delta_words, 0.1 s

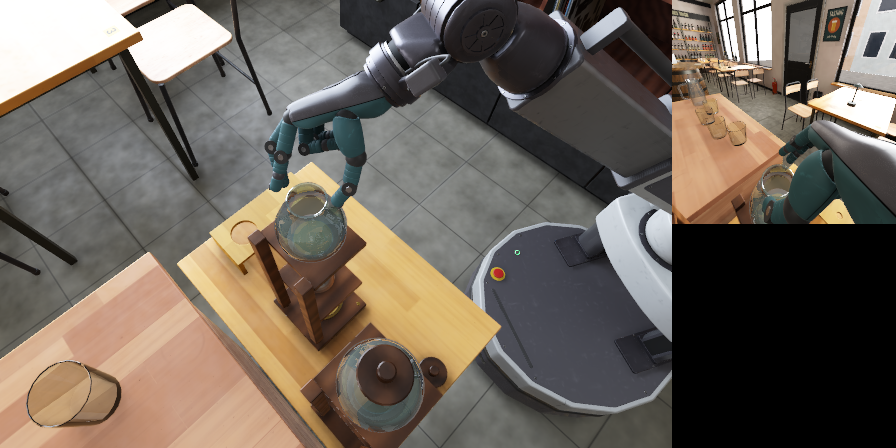R -38 378 252, -21 82 -54, -95 -2 33, 55, tips 14 12 122, 23 83 124, 6 81 124, -8 28 66, -17 31 57. Base. Camera 789, -2 88 47, 100 2 0

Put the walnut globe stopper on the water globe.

R right 14 up 16 near 4 tipaway 1 cw 1 open 5t500499500i501505499m501503499r500501507l500500506 B500500500
